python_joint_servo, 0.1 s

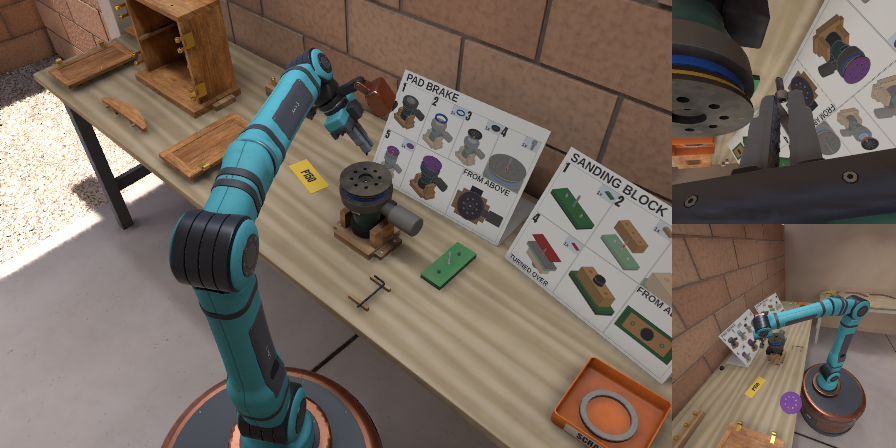R joints -23 -8 104 -35 86 95, 581 85 216, 21 -53 -82, 93 37 0, 9. Base. Camera -327 -559 1084, 54 45 -71, 60 -80 -5
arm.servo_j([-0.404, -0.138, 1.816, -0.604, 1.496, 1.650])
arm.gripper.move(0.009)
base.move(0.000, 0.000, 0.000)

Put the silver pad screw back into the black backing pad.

arm.servo_j([-0.384, -0.227, 1.840, -0.605, 1.539, 1.598])
arm.gripper.move(0.000)
